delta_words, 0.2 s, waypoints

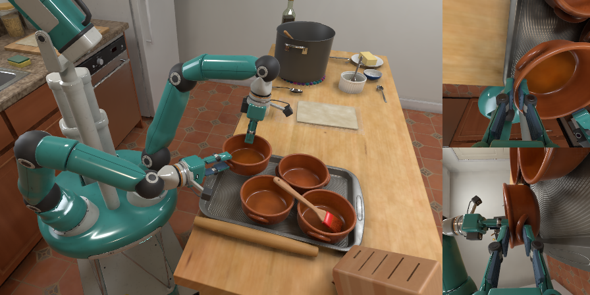R 10 605 659, 81 18 56, -15 98 -10, 23. L 92 608 775, -15 99 -7, -17 -10 -98, 6. Camera 700, 0 64 77, 100 0 0

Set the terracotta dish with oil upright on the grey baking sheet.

R down 22 away 1 tipaway 0 close 23 L left 1 down 20 tipnear 1 close 6
